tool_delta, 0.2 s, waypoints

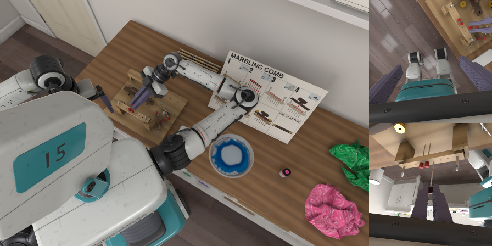R -214 829 438, -66 66 -36, 49 1 -87, 10. L -317 680 307, 0 100 0, 86 0 51, 128. Base. Camera 993, 0 92 39, 100 0 0

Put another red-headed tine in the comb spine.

R501501505500499500497 L500501500 B500500500
